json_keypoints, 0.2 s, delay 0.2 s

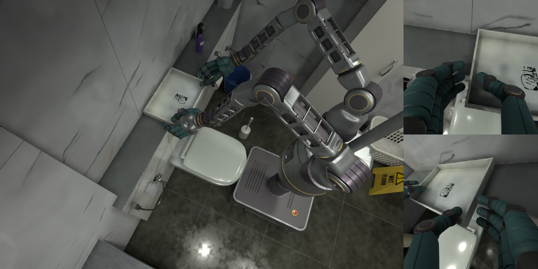R 850 -248 942, 63 55 -55, 42 -83 -36, 40, tips 0 -39 232, 37 29 235, 0 29 234, -37 29 235. L 881 135 947, 72 10 -69, 16 -99 3, 32, tips 0 32 232, 37 -29 234, 0 -29 235, -37 -29 234. Camera 515 681 2305, 12 -38 -92, -91 -42 5
{"right": {"points": [775.2, -315.0, 1007.7, 837.8, -223.4, 952.9, 862.9, -273.4, 931.0], "thumb": [0.0, -39.2, 232.3], "index": [36.8, 28.9, 234.5], "middle": [0.0, 29.2, 234.5], "ring": [-36.8, 29.0, 234.8]}, "left": {"points": [794.4, 123.4, 1029.7, 884.7, 109.2, 947.7, 876.4, 160.9, 946.2], "thumb": [0.0, 31.9, 231.6], "index": [36.8, -28.8, 234.3], "middle": [0.0, -28.9, 234.6], "ring": [-36.8, -29.5, 234.4]}}

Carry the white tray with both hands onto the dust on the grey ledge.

{"right": {"points": [775.1, -313.2, 1007.4, 838.3, -222.9, 952.0, 862.3, -270.5, 931.3], "thumb": [0.0, -35.3, 231.3], "index": [36.9, 28.7, 234.9], "middle": [0.0, 30.4, 234.9], "ring": [-36.9, 28.5, 234.9]}, "left": {"points": [794.1, 125.3, 1028.9, 884.4, 110.6, 946.8, 876.0, 163.0, 945.3], "thumb": [0.0, 32.1, 231.5], "index": [36.9, -28.3, 234.1], "middle": [0.0, -29.0, 234.5], "ring": [-36.9, -30.0, 234.4]}}
